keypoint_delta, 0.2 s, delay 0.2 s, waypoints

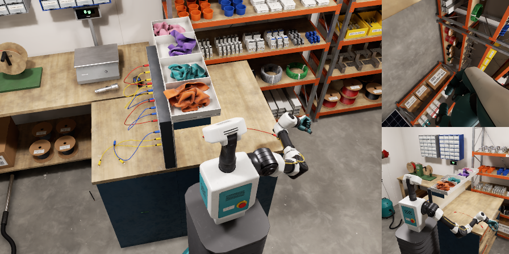R 659 1601 1428, 86 42 -28, 11 38 92, 7, tips 18 31 106, 18 63 108, 6 43 74, -10 40 66, -22 39 60. Base. Camera 1691, -2 73 68, 100 3 0

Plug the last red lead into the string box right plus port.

R398519544480527491488517493t500500500m500500500r500500499l500500500 B500500500
